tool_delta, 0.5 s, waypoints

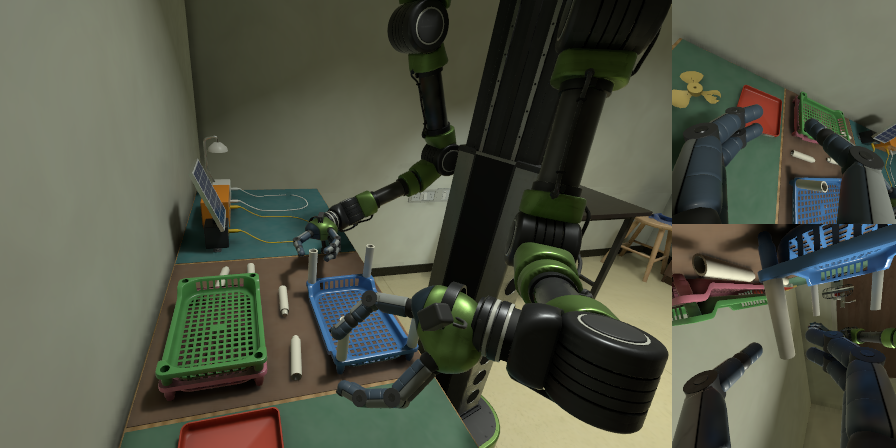R -23 426 738, -11 10 -99, 99 -9 -12, 47, tips 0 -33 145, 12 32 147, -12 32 146. L 36 299 283, -86 51 6, -23 -47 85, 46, tips 0 32 145, 12 -31 147, -12 -31 147. Base. Camera 538, 3 42 91, 100 -7 0

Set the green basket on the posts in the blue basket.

R499498481515558457501t500499500i500501500m500501500 L458578697504461510501t500500500i500500500m500500500 B500500500
